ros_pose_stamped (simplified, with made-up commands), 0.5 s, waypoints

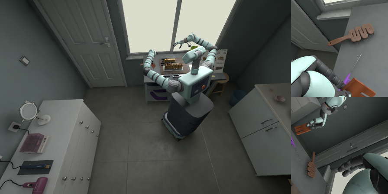R 589 -259 1065, 38 12 -92, 49 82 30, 72, tips 13 -3 105, 17 81 105, 4 82 105. L 631 92 936, -28 -29 -91, -88 -30 37, 0, tips 13 -31 104, 14 -44 106, 5 -38 53. Base. Camera -398 812 1996, 49 -28 -82, -54 -84 -4
right_pose: {position: {x: 0.5890, y: -0.2590, z: 1.0647}, orientation: {x: 0.279, y: 0.939, z: 0.112, w: 0.167}}
right_gripper: {position: 0.0723}
right_thumb: {thumb_x: 0.0127, thumb_y: -0.0033, thumb_z: 0.1047}
right_index: {index_x: 0.0173, index_y: 0.0814, index_z: 0.1055}
right_middle: {middle_x: 0.0036, middle_y: 0.0817, middle_z: 0.1054}
left_pose: {position: {x: 0.6305, y: 0.0917, z: 0.9364}, orientation: {x: 0.807, y: -0.553, z: -0.035, w: 0.205}}
left_gripper: {position: 0.0000}
left_thumb: {thumb_x: 0.0131, thumb_y: -0.0310, thumb_z: 0.1044}
left_index: {index_x: 0.0138, index_y: -0.0438, index_z: 0.1056}
left_middle: {middle_x: 0.0054, middle_y: -0.0380, middle_z: 0.0528}
base: {forward: 0.0000, left: 0.0000, turn_left: 0.000}

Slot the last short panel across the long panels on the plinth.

right_pose: {position: {x: 0.5890, y: -0.2593, z: 1.0647}, orientation: {x: 0.279, y: 0.939, z: 0.112, w: 0.167}}
right_gripper: {position: 0.0724}
right_thumb: {thumb_x: 0.0127, thumb_y: -0.0032, thumb_z: 0.1047}
right_index: {index_x: 0.0172, index_y: 0.0816, index_z: 0.1054}
right_middle: {middle_x: 0.0037, middle_y: 0.0814, middle_z: 0.1054}
left_pose: {position: {x: 0.5745, y: -0.0014, z: 0.9765}, orientation: {x: 0.942, y: -0.298, z: -0.051, w: 0.143}}
left_gripper: {position: 0.0004}
left_thumb: {thumb_x: 0.0140, thumb_y: -0.0389, thumb_z: 0.1015}
left_index: {index_x: 0.0157, index_y: -0.0348, index_z: 0.1018}
left_middle: {middle_x: 0.0054, middle_y: -0.0375, middle_z: 0.0534}
base: {forward: 0.0000, left: -0.0002, turn_left: 0.000}
